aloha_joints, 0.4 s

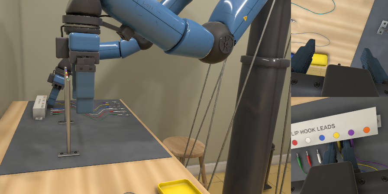R joints 17 30 52 7 -61 -18, 659 -365 30, 36 0 -93, -1 -100 0, 17. L joints 7 29 86 0 -115 -7, 589 275 199, 0 0 -100, 0 -100 0, 94. Torso joints 757. Base. Camera 634 747 319, -34 -91 -23, -94 33 6
[0.117, 0.509, 1.502, 0.000, -2.009, -0.119, 1.00, 0.291, 0.517, 0.902, 0.118, -1.066, -0.317, 0.18, 0.757, 0.000, 0.000, 0.000]

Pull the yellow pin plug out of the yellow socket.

[0.117, 0.509, 1.502, 0.000, -2.009, -0.119, 1.00, 0.291, 0.517, 0.904, 0.118, -1.067, -0.317, 0.00, 0.757, 0.000, 0.000, 0.000]
